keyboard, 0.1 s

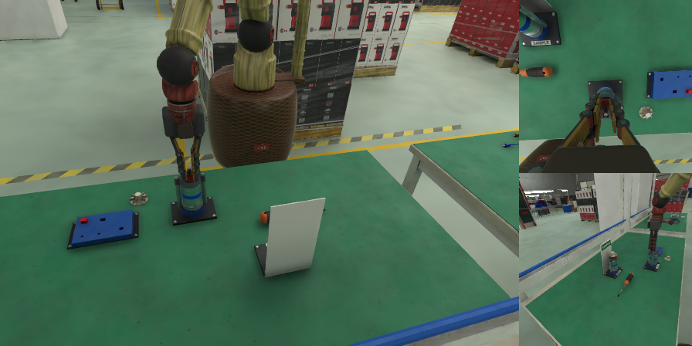R -162 517 684, 0 100 0, -97 0 -26, 15. Base. Camera 677, 3 60 80, 100 -4 0

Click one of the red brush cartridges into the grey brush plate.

> f4 x7
